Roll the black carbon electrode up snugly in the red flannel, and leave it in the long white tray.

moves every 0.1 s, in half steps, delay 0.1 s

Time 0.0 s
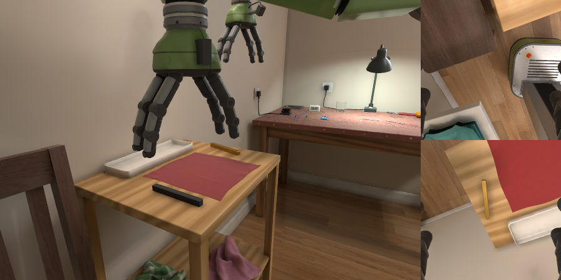C516 R522492452500600500420500439126t518426647i518574647m482574647r482426647e588444413 L491524341500600500579500561126t518574647i518426647m482426647r482574647e564476318

R504498499 L502498499
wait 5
B501500501
B507500508
B517500520
L501500502 B528500532
B537500542
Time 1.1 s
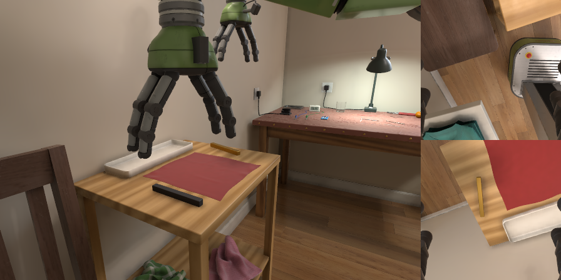C516 R513491451500600500424500435126t518426647i518574647m482574647r482426647e579444417 L488524338500600500576500565126t518574647i518426647m482426647r482574647e561476320

B543500549
B547500554
B549500556
B548501555
B544501551
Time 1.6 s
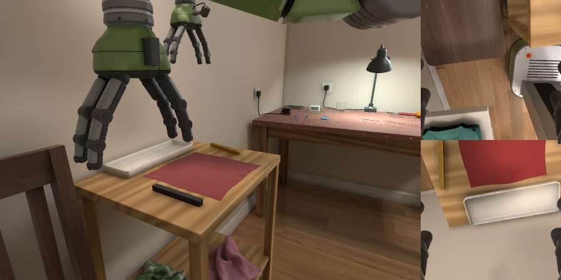C516 R474492447500600500438500421126t518426647i518574647m482574647r482426647e547444425 L472524332500600500562500579126t518574647i518426647m482426647r482574647e548476327

B537500544
B529500535
B520500524
B509500511
hold
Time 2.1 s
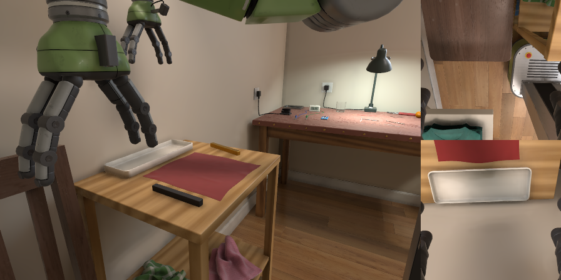C516 R452492439501600500447500415126t518426647i518574647m482574647r482426647e528444426 L463525325500600500552500585126t518574647i518426647m482426647r482574647e540476329

hold
hold
hold
hold
hold
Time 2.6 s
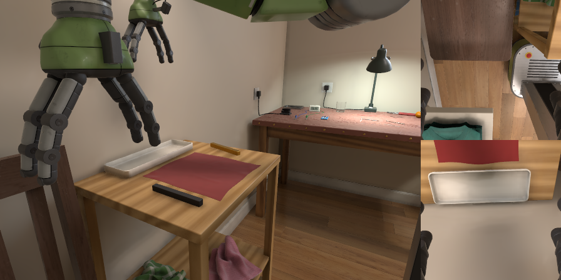C516 R454492439500600500447500415126t518426647i518574647m482574647r482426647e528444426 L465524325500600500553500585126t518574647i518426647m482426647r482574647e540476329

hold
hold
hold
R506500500 L504500500
R504510500e496510501 L503510501e496512500
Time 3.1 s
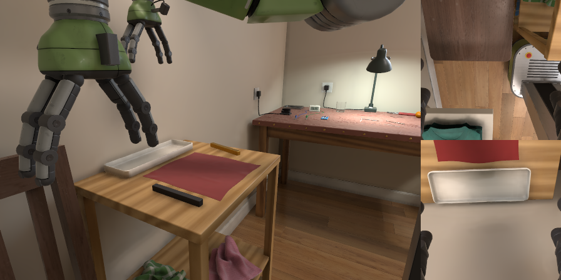C516 R454492439500600500447500415126t518426647i518574647m482574647r482426647e528444426 L464524325500600500553500585126t518574647i518426647m482426647r482574647e540476329

R503526501e496526501 L501526502e496528500
R501542502e498540501 L501540502e498540501
R501550502e498546501 L502550499e500546500
R504550500e498548501 L502552499e500548500
R506546500e498548501 L504546500e498548501
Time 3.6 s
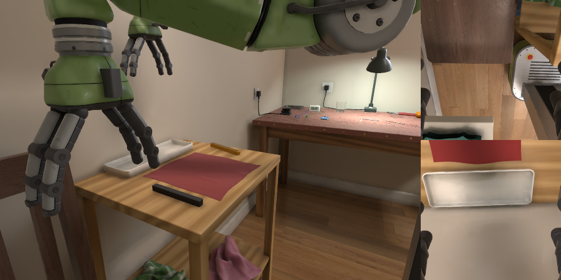C516 R453503439501600500447500415126t518426647i518574647m482574647r482426647e528455426 L464536325500600500553500585126t518574647i518426647m482426647r482574647e540487329

R504542500e498544501 L504540500e498546501
R504542500e498542501 L503540501e498544501
R504540500e498540501 L503540501e496542500
R503538501e498540501 L503538501e498540501
R503528501e496534501 L502530499e496536500
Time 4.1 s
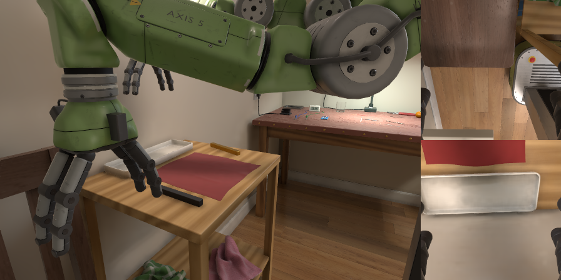C516 R454515439500600500447500415126t518426647i518574647m482574647r482426647e528467426 L464547325500600500553500585126t518574647i518426647m482426647r482574647e540498329

R504514500e496520501 L502514499e496524500
hold
hold
hold
L503500501
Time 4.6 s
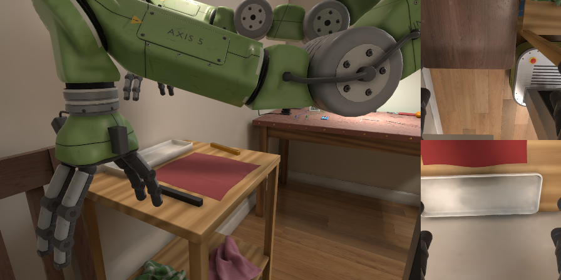C516 R454517439500600500447500415126t518426647i518574647m482574647r482426647e528469426 L464549325500600500553500585126t518574647i518426647m482426647r482574647e540501329

Rt500501500i500499500m500499500r500501500 Lt500499500i500501500m500501500r500499500
R521512492500488500500t500507500i500494500m500494500r500506500 L505502519500526500500t500493500i500507500m500507500r500493500
R546528481500470500500t500512500i500488500m500488500r500512500 L512506543500562500500t500488500i500512500m500512500r500488500
R563540474500460500500t500511500i500489500m500489500r500511500 L515508556500582500500t500489500i500511500m500511500r500489500
R567540473500458500500t500509499i500489499m500489499r500510499 L515508558500586500500t500491500i500511500m500511500r500489500
R566542471500458500500t500506500i500489500m500489500r500511500 L513508559500586500500t500494500i500511500m500511500r500489500
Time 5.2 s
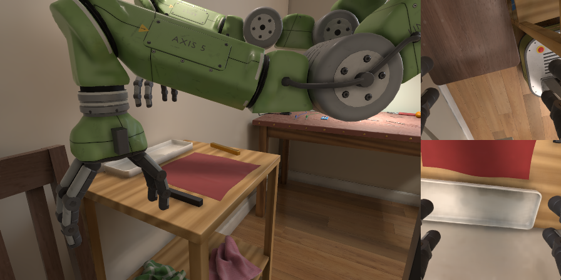C516 R463523435500600500467500406107t518439647i518561647m482561647r482439647e539480423 L466551334500600500585500553107t518562647i518438647m482438647r482562647e542504330

R562542473499458498500t500505500i500489500m500489500r500511500 L513508559500586500500t500495500i500511500m500511500r500489500
R562544473499458498500t500505500i500488500m500488500r500512500 L513508559502588499500t500495500i500511500m500511500r500489500e498520505
R562544473499458498500t500507500i500489500m500489500r500511500e561530486 L513510559502588499500t500493500i500511500m500511500r500489500e496522506
R563542474499458498500t500508500i500489500m500489500r500511500e533508492 L511508558502586499500t500492500i500511500m500511500r500489500e494522507
R562540473500458500500t500509500i500495500m500495500r500505500e561528486 L513508557500586500500t500492500i500512500m500512500r500489500e493508505
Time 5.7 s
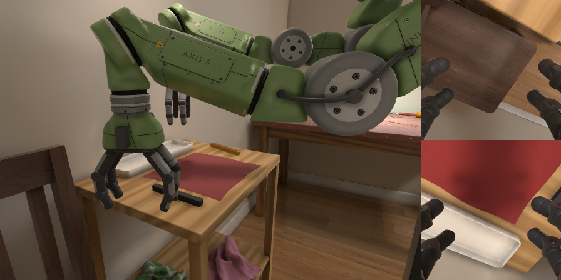C516 R479535428500600500506500400080t518448647i518544647m482544647r482455647e556489419 L469553350500600499597500475081t518552647i518455647m482455647r482545647e542509332

R566542471500458500500t500509500i500495500m500495500r500505500 L513510559500586500500t500492500i500512500m500512500r500488500
R567542473500458500500t500509500 L513508559502586499500t500491500i500512500m500512500r500488500
R563542474500458500500t500502500i500491499m500491499r500509499 L513506559502586499500t500491500i500511500m500511500r500488500
R562544473499458498500t500500499i500499500m500499500r500501500 L513510559502588499500t500489500i500506500m500506500r500494500
R562542473499458498500t500502500 L513510559500588500500t500488500i500505500m500505500r500495500
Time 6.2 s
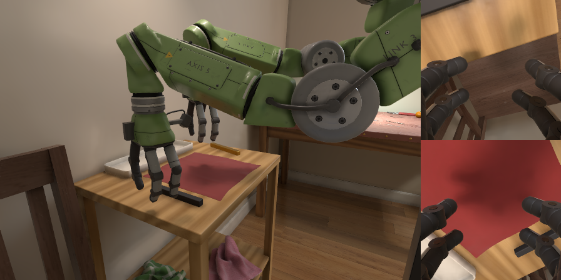C516 R496546420499600500544501410060t518459647i518535646m482535646r482464646e574498415 L472556365500600499548499413050t518538647i518472647m482472647r482528647e539511334

R562542473500458500500 L513508559501588502500t500494499i500503499m500503499r500497499
R562542473500458500500r500499500 L513508557503586501500t500490497i500517495m500517495r500483495
R560540473499460498500 L512508555502582499500t500496500i500501500m500501500r500499500
R557538475499462498500 L511506552500578500500t500493499i500508498m500508498r500492498
R551536477500466500500 L509506548500572500500t500500501i500492502m500492502r500508502
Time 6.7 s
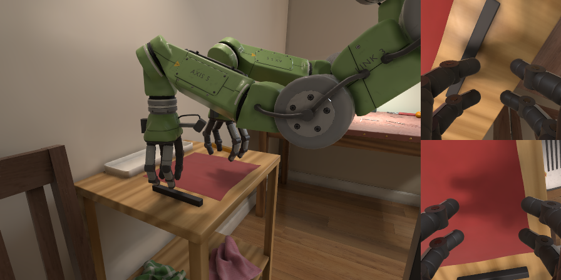C516 R512557413500600500575500434060t518462647i518538647m482538647r482462647e590502413 L475559381500600500471500404028t518525646i518481645m482481645r482519645e536514339

R537524484500476500500 L508504533502550499500
hold
R504500499
hold
hold
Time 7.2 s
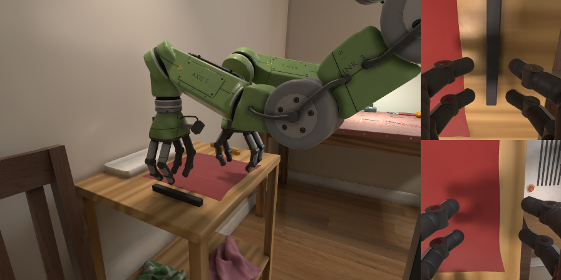C516 R518562411500600500584500445060t518462647i518538647m482538647r482462647e595503413 L476560387500600500445500417034t518525646i518475646m482475646r482525646e535515340

hold
hold
L502498499
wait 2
R506524493 L507522491i500501500m500501500r500499500
R512546487500498500500 L512544485t500499500i500503500m500503500r500497500
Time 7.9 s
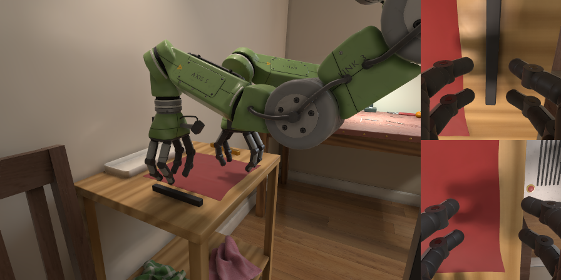C516 R518563410500600500583500445060t518462647i518538647m482538647r482462647e595504413 L476561386500600500445500416034t518525646i518475646m482475646r482525646e536516340

R511546489 L508546488t500494499i500509498m500509498r500491498
R505530496 L504534494t500496500i500504500m500504500r500496500
R502520499 L502526499t500496500i500504500m500504500r500496500
R502514499 L502520499t500497501i500503501m500503501r500497501
L502510499t500496501
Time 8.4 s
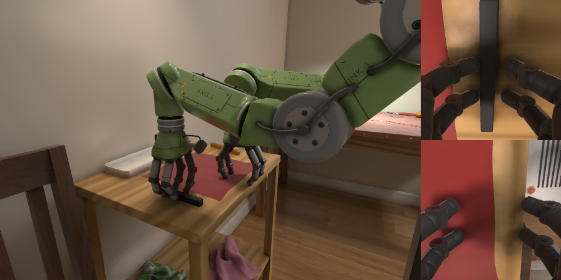C516 R519571409499600500584501445060t518462647i518538647m482538647r482463646e596507413 L477571385500600500445500416022t518519646i518482646m482482646r482518646e538519338

R504508499 L502504499t500496500i500504500m500504500r500496500
Rr500498501 Lt500495500i500505500m500505500r500495500
Lt500495500i500505500m500505500r500495500
Lt500495500i500502500m500500501r500501500
Lt500496498i500507497m500507497r500493497
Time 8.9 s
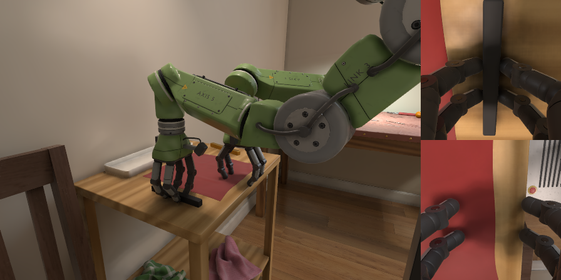C516 R519571409499600500584501445060t518462647i518538647m482538647r482463646e597507413 L477571385500600500445500416013t518514647i518485647m482485647r482515647e538520338

R506508498r500497501 L502498499500502500500t500491495i500514493m500515493r500485493
R520508490499498498500 L502484499500514500500t500487493i500521490m500520490r500479490
R534508481 L500468500500528500500i500519491m500519491r500480491
R540508476499498496500t500501500r500500501 L502466499500534500500i500518492m500518492r500481492
R540506476499498496500r500503501 L502470499500536500500
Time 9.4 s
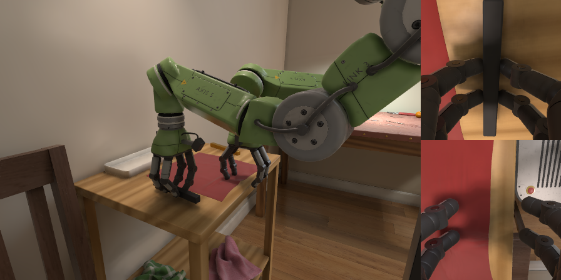C516 R524571406498600501584502446060t518461647i518538647m482538647r482456646e601507414 L477566384500600500432500427011t518513646i518487646m482487646r482513646e537518338

R537506480499498496500t500504499i500494499m500494499r500506500 L504480505500538500500t500488495
R530506484499498496500t500509499i500487498m500487498r500515499 L507490512500538500500
R527506486499498496500t500513498i500480496m500480496r500522497 L512496521500536500500
R521504488499498496500t500509499i500487498m500487498r500516498 L517496530500536500500
R516502492t500506499r500509499 L523496538500538500500
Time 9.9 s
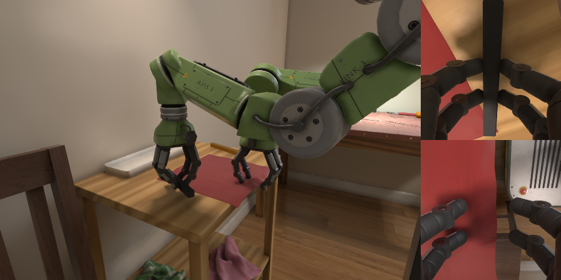C516 R530571402499600500585502448032t518473645i518521644m482521644r482473645e607507415 L480563389500600500411500455011t518513646i518487646m482487646r482513646e537518340

R512498493t500504500i500499501m500499501 L526496546500538500500
R509486497t500502501i500501502m500501502r500500502 L527496550500538500500
R504474500t500503501i500499501m500499501r500501501e500498500 L528496547500538500500
R502466506t500507499i500491498m500491498r500509499e499504498 L528498545503536501500e498500511
R504462516t500513496i500483494m500483494r500517495e502504499 L526498542502536499500
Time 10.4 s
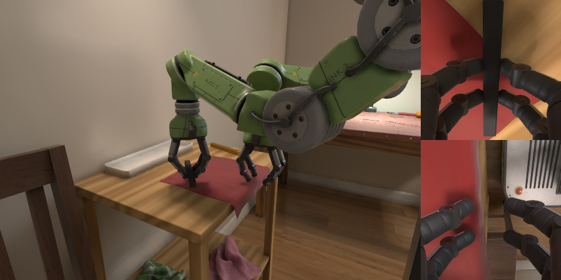C516 R532567402500600500585500448023t518479645i518518645m482518645r482477645e608507415 L487563401500600500401500488011t518513646i518487646m482487646r482513646e536518345

R510460543t500498501i500502501m500502501r500499501e509500497 L524498540500538500500e498496511
R514464572t500493503i500511504m500511504 L523500538500538500500
R515468591t500491503 L523502538500536500500
R509472599 L521502539500536500500
R499480590i500503500m500503500 L521502539502538499500
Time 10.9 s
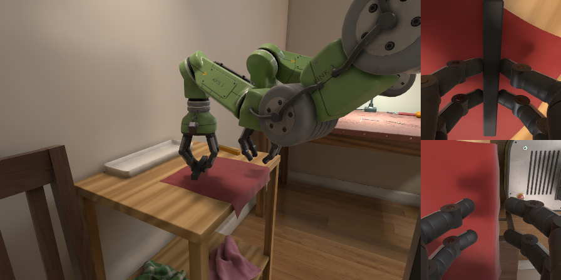C516 R534558421499600499585500448030t518476647i518523647m482523647r482476646e610505412 L492563413500600499403500523011t518513646i518487646m482487646r482513646e535517351

R487488575 L523504538502538499500
R473494565 L523504538502538499500
R463498561 L522504537500534500500
R453502558 L515502522500520500500
R444506557
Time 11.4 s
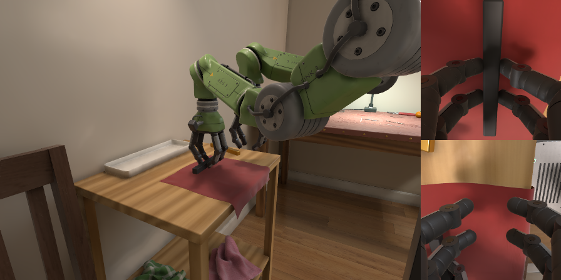C516 R526556439500600499585500448032t518476647i518524646m482524646r482476646e598504414 L498565422500600499414500551011t518513646i518487646m482487646r482513646e534517356

R435510556
R433510550
R455506529
hold
hold
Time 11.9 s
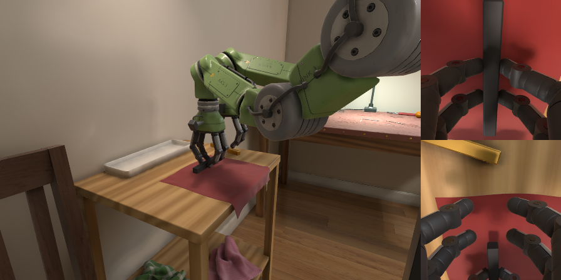C516 R513559450500600499585499448032t518476647i518524646m482524646r482476646e584504420 L497565422500600500414500551011t518513646i518487646m482487646r482513646e534517356

L504498499501502502500
L502498499
L499498498500500500500
hold
R498500501e496490501 L502502499e501490497
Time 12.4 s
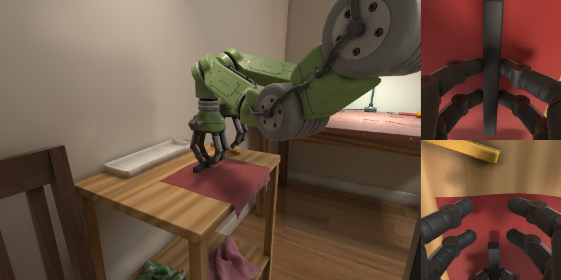C516 R514559450500600500585500448032t518476647i518524646m482524646r482476646e585504420 L498565422500600500414500552011t518513646i518487646m482487646r482513646e534517356

R488506507e486492507 L509512497500502500500e504494494
R475512514e487496505 L515522494500504500500e509508490
R475514514 L512524493500504500500
R479508512 L507516497
R486506507 L504510499
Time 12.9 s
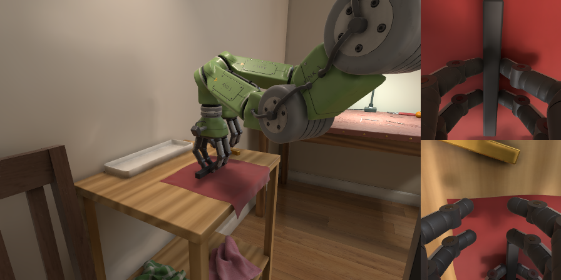C516 R508561453500600500585500448032t518476647i518524646m482524646r482476646e579503423 L500569421500600500416500554011t518513646i518487646m482487646r482513646e536518354

R491504505 L502506499t500491496i500514494m500514494r500486494
Lt500497499i500505499m500505499r500495499
Lt500501500i500499500m500499500r500501500
L501498497t500501500i500499500m500499500r500501500
R499498498 Lt500502500i500498500m500498500r500502500
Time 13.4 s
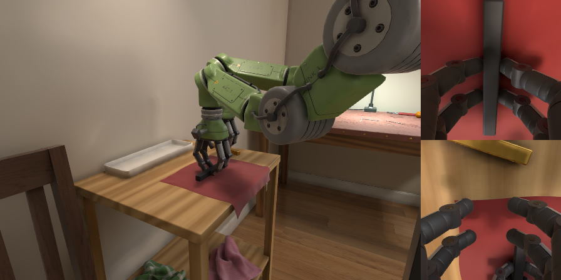C516 R507562454500600500585500448032t518476647i518524646m482524646r482476646e578503423 L500570421500600500416500554014t518515646i518485646m482485647r482515646e536518354

Lt500502500i500498500r500502500
Lt500505500i500495500m500495500r500505500
Lt500505500i500495500m500495500r500505500
Li500495500m500495500
hold
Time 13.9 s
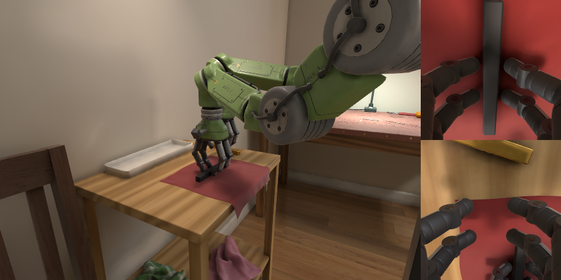C516 R507562454500600500585500448032t518476647i518524646m482524646r482476646e578503423 L500570421500600500416500554025t518521646i518480646m482480647r482520646e536518354

L501496497t500502500i500497500m500497500r500503500
R497500497 L499482496500498500500t500503500i500497500m500497500r500503500
R492502496 L495468493500496500500i500498500
R488502492 L488472490t500501500
R484504487 L479484489500498500500
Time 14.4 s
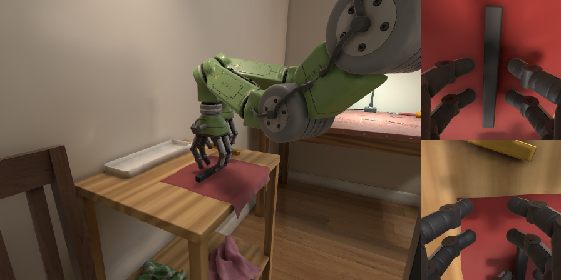C516 R505563453500600500585500448032t518476647i518524646m482524646r482476646e577503423 L498566420500600500415500552032t518524646i518476646m482476647r482524646e535517354

R477504479 L458492484
R472504472 L437494481
R469506462 L416496476
R468508459 L409498474
R479504472 L440498482
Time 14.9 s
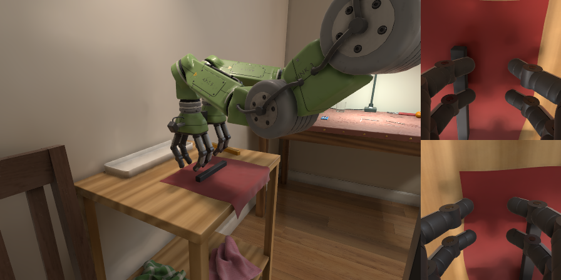C516 R498565445500600500585500448032t518476647i518524646m482524646r482476646e571504422 L480565415501600500414501552032t518524646i518476646m482476647r482524647e528515356

L479498491
L501498497
hold
hold
hold
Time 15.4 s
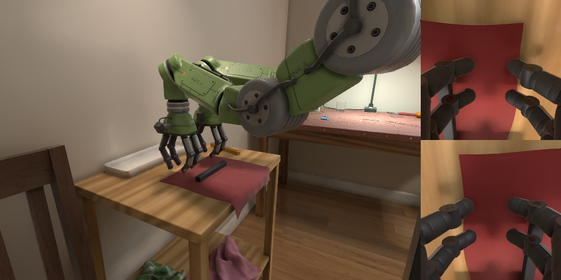C516 R497564444500600500585500448032t518476647i518524646m482524646r482476646e571504422 L478564414500600500414500552032t518524646i518476646m482476647r482524647e527515356

R500516500 L502516499
R502530499 L502530499
R502528499 L502528499
R502518499 L502518499
R502512499 L504514499
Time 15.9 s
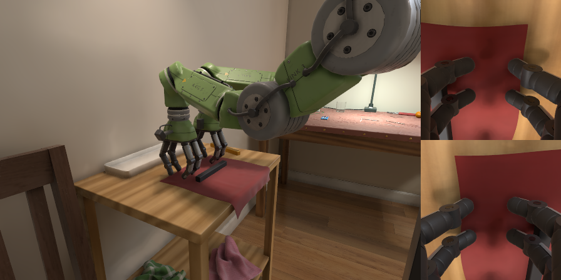C516 R497570444500600500585500448032t518476647i518524646m482524646r482476646e571506422 L478570414500600499414500552032t518524646i518476646m482476647r482524647e527517356

R501508497t500503500i500497500m500497500r500502500 L502508499t500498500i500503500m500503500r500497500
R503504497t500505500i500495500m500495500r500504500 L503504497t500495500i500505500m500505500r500495500
R507504495 L505504496
R507504497t500505500i500496500m500495500r500504500 L507504495t500495500i500505500m500505500r500495500
R507504497t500505500i500496500m500496500r500504500 L507504495t500495500i500505500m500505500r500496500
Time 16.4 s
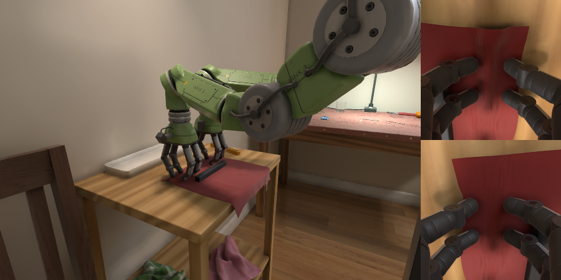C516 R497571443499600500585500448022t518481646i518519646m482519646r482480646e572506422 L478571414500600500414500552022t518519646i518481646m482481646r482519646e527517355

R507504495i500496500m500496500r500504500 L509504495r500496500
R509504495t500504500i500496500m500496500r500504500 L509504495t500496500i500504500m500504500r500496500
R509504495t500504500i500496500m500496500r500504500 L509504495t500496500i500504500m500504500r500496500
R509504495t500504500i500496500m500496500r500504500 L509504495t500496500i500504500m500504500r500496500
R509504495t500504500i500496500m500496500r500504500 L509504495t500496500i500504500m500504500r500496500
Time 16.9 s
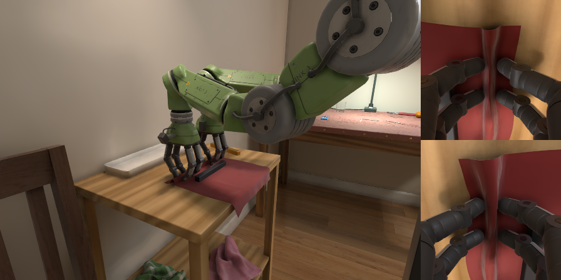C516 R499571443499600500585501448009t518488646i518513646m482513646r482486646e573507421 L480571413500600500414500552009t518512646i518487646m482487646r482513646e529518354

R509504495t500504501i500496501m500496501r500504501 L509504495t500496501i500504501m500504501r500496501
R509504495t500504501i500496501m500496501r500504501 L509504495t500496501i500504501m500504501r500496501
R511504494t500504500i500496500m500496500r500504500 L509504495t500496500i500504500m500504500r500496500
R509506497i500494500m500494500r500506500 Lt500495500i500505500m500505500r500495500
R504506499t500501500m500494500r500506500 Lt500496500i500506500m500505500r500495500
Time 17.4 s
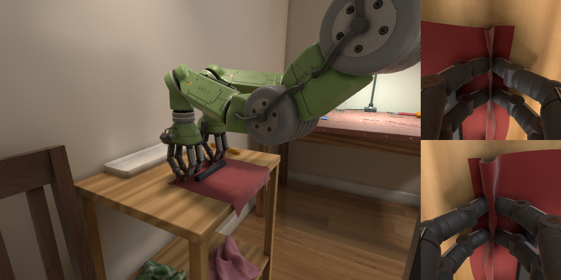C516 R500571442499600500585501448002t518491647i518510647m482508647r482491647e575507421 L481571413499600500414500552000t518508647i518492647m482492647r482508647e530518353

R497504503i500498500m500495500r500506500 L498504501t500499500m500506500r500494500
R490502508t500501499i500499499r500508499 L493502503t500499499i500502499m500508499r500492499
R485500510t500504498i500495498m500495498r500505498 L489500504t500493497i500508497m500508497r500493497
R485498510t500509496i500487495m500487494r500512494 L488500507t500487494i500515492m500516492r500485492
R491498505t500514494i500480491m500479490r500519490 Lt500482492i500522489m500523488r500478488
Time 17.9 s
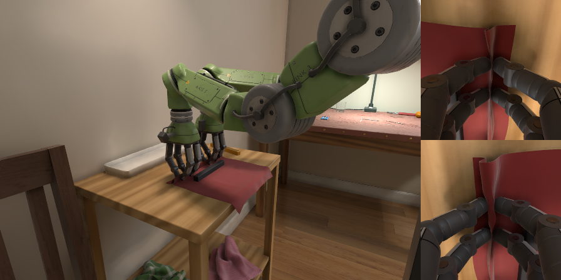C516 R497570444500600500585500448000t518492647i518508647m482508648r482492648e571506422 L479570414500600500415500552000t518508648i518493648m482492648r482508648e528517355

Rt500515493i500478489m500475487r500524487 L500498500t500482491i500524487m500524486r500476486
Lt500482491m500524487r500476487
Rm500476487
hold
hold
